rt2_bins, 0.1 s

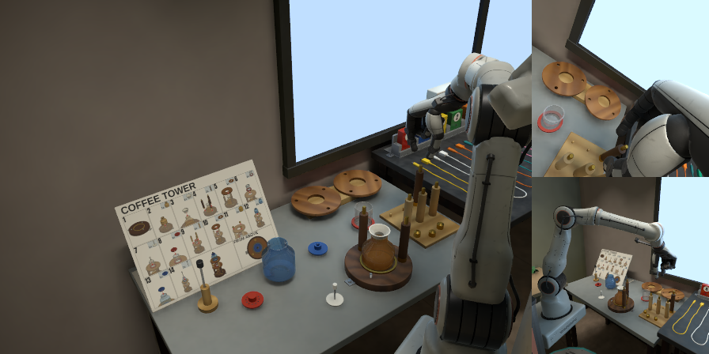R 396 -506 273, -2 1 -100, 94 -35 -2, 22, tips 21 36 176, 21 97 178, 9 61 105, -14 57 94, -30 55 85. Base. Camera -84 663 935, 59 -62 -52, -75 -66 -7

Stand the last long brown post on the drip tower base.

0 133 112 123 128 128 129 214 128 128 128 128 128 128 128 128 128 128 128 128 128 128 128 128 128 128
